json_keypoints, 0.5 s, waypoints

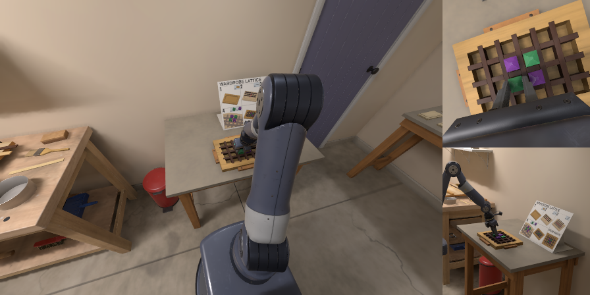R 507 -132 47, 37 -2 -93, -3 -100 1, 28. Base. Camera 17 130 653, 65 -20 -73, -29 -96 0
{"arm": {"points": [462.7, -129.5, 159.0, 507.3, -107.6, 47.1, 506.0, -155.5, 47.5]}, "base": [0.0, 0.0, 0.000]}

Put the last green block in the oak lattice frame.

{"arm": {"points": [464.5, -131.0, 151.0, 506.9, -122.2, 38.6, 506.3, -142.4, 38.7]}, "base": [0.0, 0.1, 0.000]}
